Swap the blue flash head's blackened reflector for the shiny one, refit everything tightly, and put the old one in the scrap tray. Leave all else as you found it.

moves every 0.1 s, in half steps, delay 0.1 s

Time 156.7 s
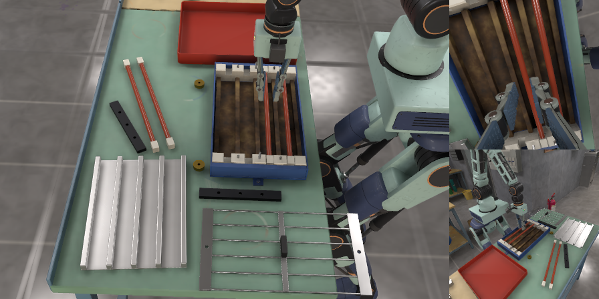C549 R536710482499600500600501498022e588570489

hold
hold
R500516500
R500534500
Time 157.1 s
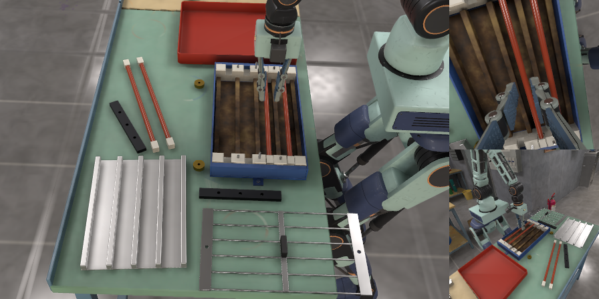C549 R536712482500600500600500498022e587571489

R500548500e454518502
R500552500
R500542500
R501528498
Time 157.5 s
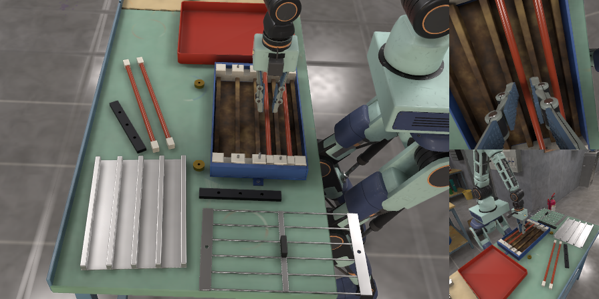C549 R536722482500600500600500498022e577575488

R501512498
hold
hold
R500500500500500500478
hold
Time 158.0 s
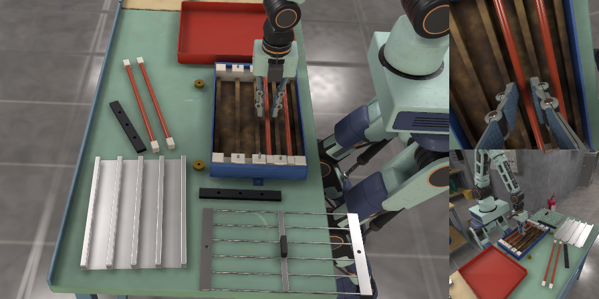C549 R536723481500600500600500498022e576575488

hold
hold
hold
hold
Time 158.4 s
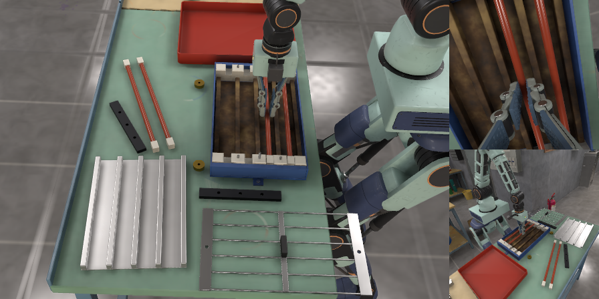C549 R536724481500600500600500498011e575575488

hold
hold
R500486500
R499472502
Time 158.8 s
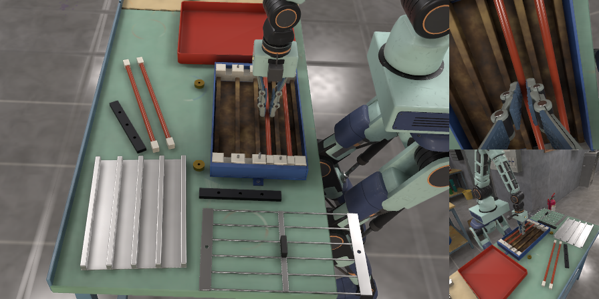C549 R536723481500600500600500498010e576575488

R500452500
R494440501
R474442508500496500500
R448452515500492500500
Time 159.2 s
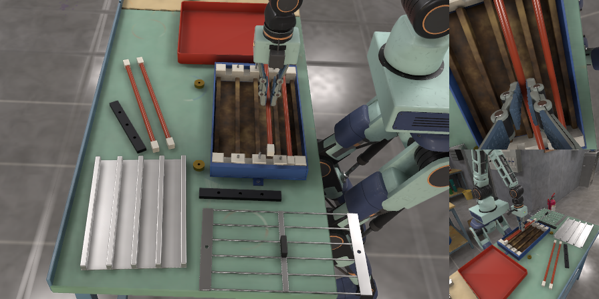C549 R534711482500600500600500499010e586571490

R424472524501488498500
R408486527500484500500
R399496529500484500500
R399498529499484502500
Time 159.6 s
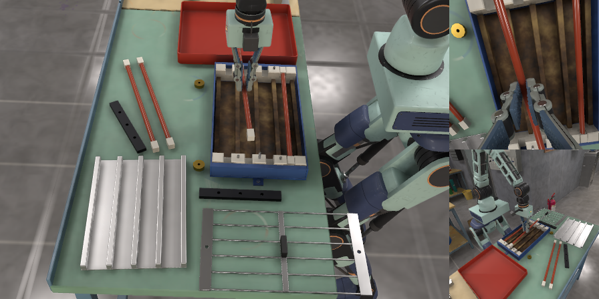C549 R515707488501600500600499510010e576575492

R401500530501484503500
R399500529501484503500
R399504529501484503500e438546525
R402510529499484502500
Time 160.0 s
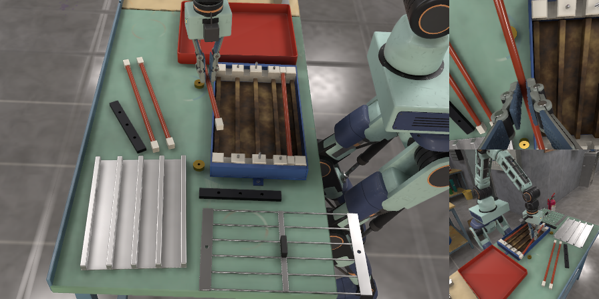C549 R496707494501600500598499520010e566581495

R408526527499486502500
R414546524501486503500
R440570517501490503500
R465584511501494503500
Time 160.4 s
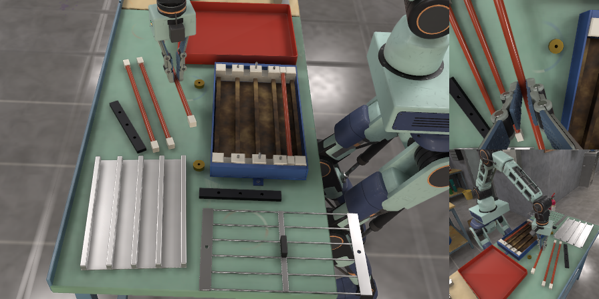C549 R477714499501600500595499531010e552594499

R485574505
R497554501
R501532498
R503522499
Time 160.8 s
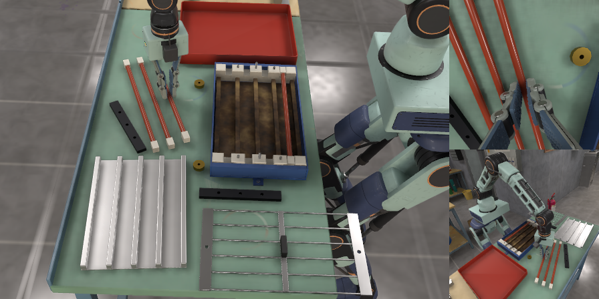C549 R475729500500600500595500532010e543605500

R500510500
hold
hold
R501504498500500500512
hold
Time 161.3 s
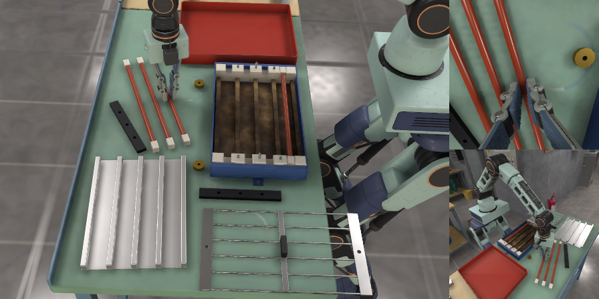C549 R475730501500600500595500532010e543605500

hold
hold
hold
hold
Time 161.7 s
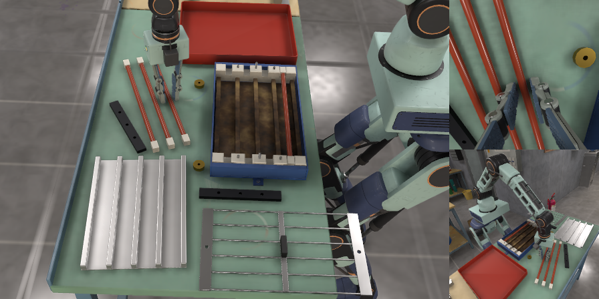C549 R475731500500600500595500532022e543605500

R500488500
R500470500
R508446498
R522424495500504500500
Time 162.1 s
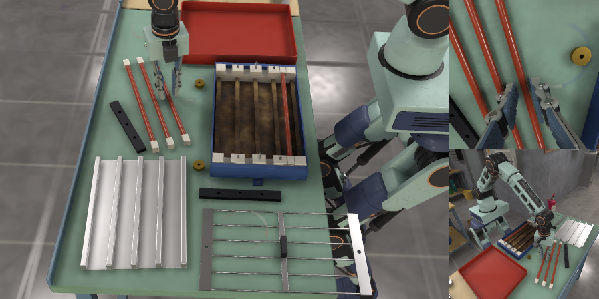C549 R475726500500600500595500532022e544604500

R547420489500506500500
R573440482499510497500
R590464476499512497500
R597484476501514498500
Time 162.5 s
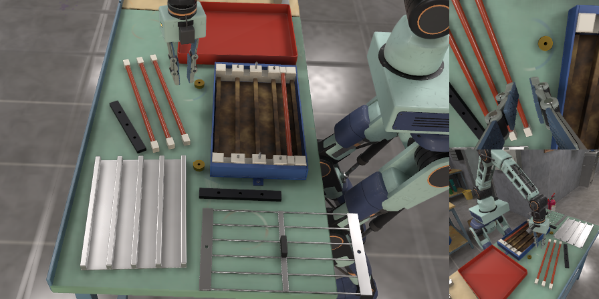C549 R489711496500600500597500526022e558587497

R605494476501514498500e563450490
R603498474499514497500
R603500474498514499500
R603500474500514500500
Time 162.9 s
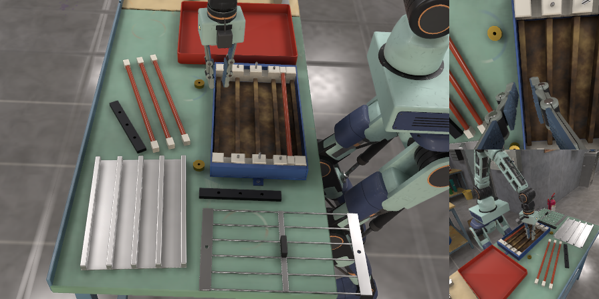C549 R512711491499600500599501515022e572577494

R603500474501514498500
R604500473499514497500
R603500474499514497500
R599500477499514497500
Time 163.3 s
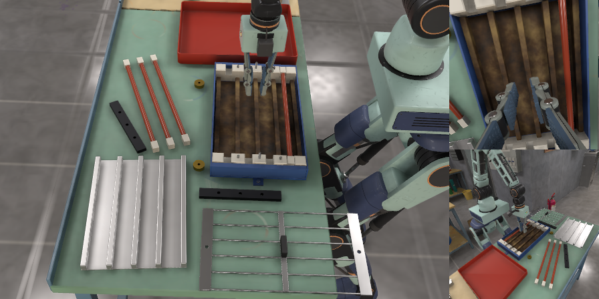C549 R531711486499600500600501506022e583572491

R585500480499512497500
R561500486499508497500
R537500490
R515500495501502498500
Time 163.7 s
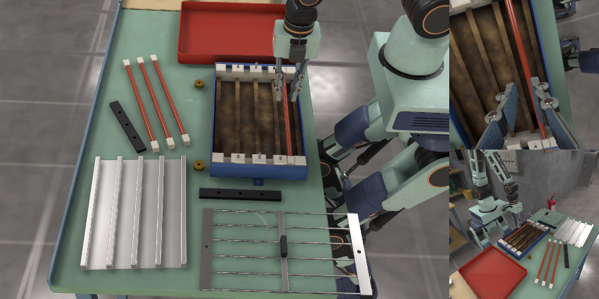C549 R548711481500600500600500498022e596568490

hold
hold
hold
R500516500
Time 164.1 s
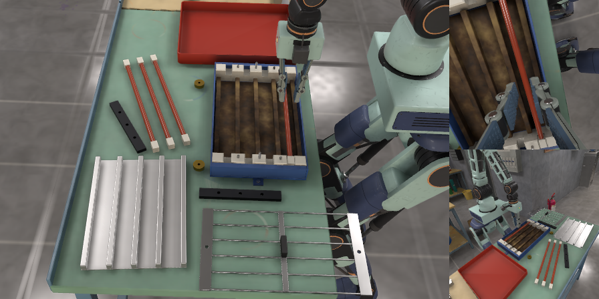C549 R548711481500600501600500498022e596568489

R500534500
R500548500
R500552500
R500542500499500502500
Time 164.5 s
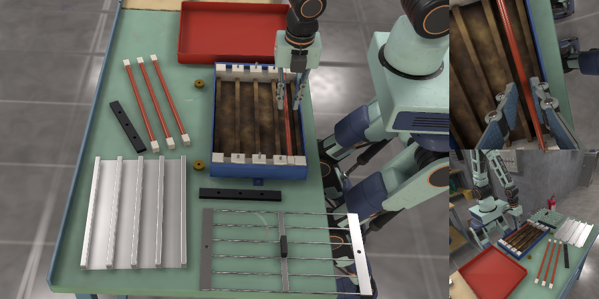C549 R548720481501600501600499498022e586571488

R500528500
R502514501
hold
hold
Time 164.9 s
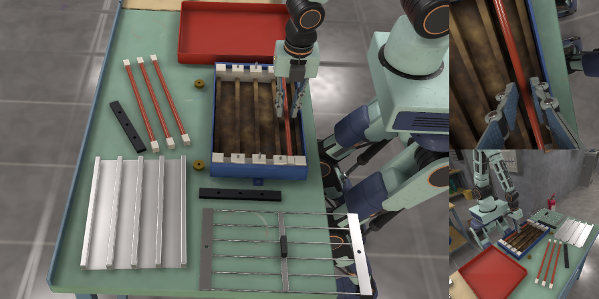C549 R548724481500600500600500498022e581573488

R498498499500500500478
hold
hold
hold
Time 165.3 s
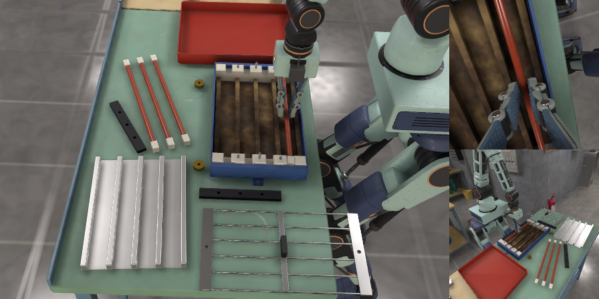C549 R548723481500600500600500498011e582573488

hold
hold
hold
hold
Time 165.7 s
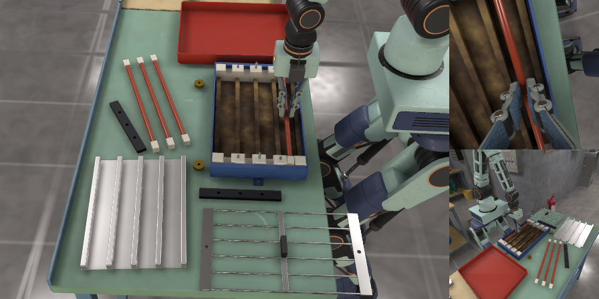C549 R548723481500600500600500498010e582573488

R500488500
R500472500
R502452501
R496440502
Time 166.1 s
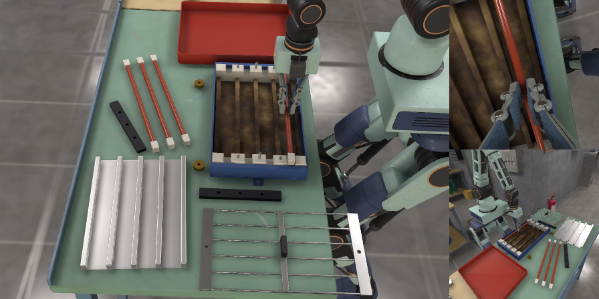C549 R548718481500600500600500498010e588570489

R473442509500496500500
R447452517500492500500
R420470526499488497500
R404488533501486498500
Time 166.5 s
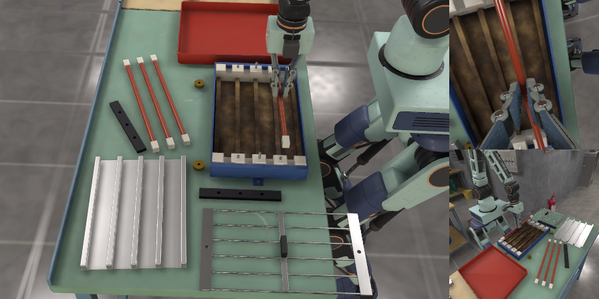C549 R538707485500600500600500503010e592569491

R396498534500484500500
R395498533501484503500
R396500534501484503500e434530523
R398500536501484503500
